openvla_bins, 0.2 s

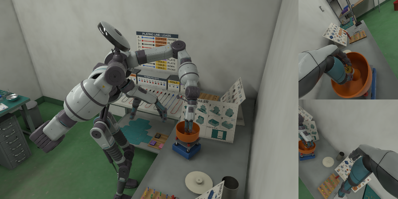R -8 79 960, 4 86 51, 99 2 -11, 119, tips 21 -14 152, 30 130 154, 6 130 155. L 270 200 1468, 4 87 50, 13 -50 86, 23, tips 22 -35 153, 34 -80 155, 8 -78 153. Base. Camera 1127, -3 -86 -51

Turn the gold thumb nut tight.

128 128 128 128 128 128 255 128 128 128 128 128 128 128 128 128 128 128 128 128 128 128 18 128 128 128 128 129 128 128 129 128 128 128 128
